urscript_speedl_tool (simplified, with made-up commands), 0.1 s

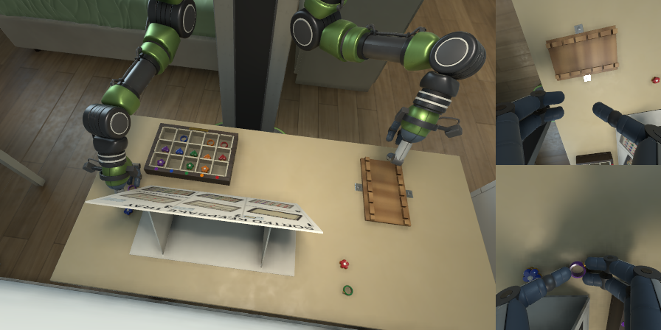R -304 730 313, 0 100 0, 4 0 100, 15, tips 0 -18 128, 12 17 130, -12 12 130. L 369 559 353, 0 100 0, -41 0 -91, 36, tips 0 27 129, 12 -26 131, -12 -26 131. Base. Camera 730, 3 88 48, 100 -3 0

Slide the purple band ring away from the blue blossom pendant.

right: speedl(in_tool([0.039, 0.060, -0.019, -0.01, 0.01, -0.44]), a=5)
right: rq_move(254)
right: set_thumb([0.000, 0.000, 0.000])
right: set_index([0.000, 0.000, 0.000])
right: set_middle([0.000, -0.013, 0.002])
left: speedl(in_tool([0.000, 0.000, 0.000, 0.00, 0.00, 0.00]), a=5)
left: rq_move(182)
left: set_thumb([0.000, 0.000, 0.000])
left: set_index([0.000, 0.000, 0.000])
left: set_middle([0.000, 0.000, 0.000])
set_base([0.000, 0.000, 0.00])
